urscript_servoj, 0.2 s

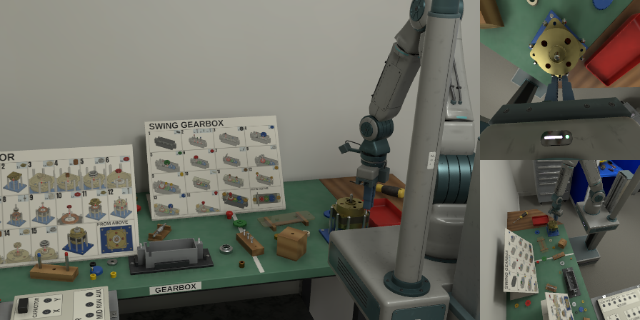R joints 13 28 16 135 -23 19 -22, 410 9 124, 0 0 -100, 71 -70 0, 8. Torso joints 597. Base. Camera -1018 715 846, 91 -21 -36, -22 -97 2
servoj([0.2214, 0.4869, 0.2797, 2.3584, -0.4061, 0.3365, -0.3763])
rq_move(236)
set_torso([0.597])
set_base([0.000, 0.000, 0.0000])

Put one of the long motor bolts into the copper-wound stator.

servoj([0.2043, 0.5019, 0.2629, 2.3603, -0.4161, 0.3185, -0.3641])
rq_move(255)
set_base([0.000, 0.000, 0.0003])
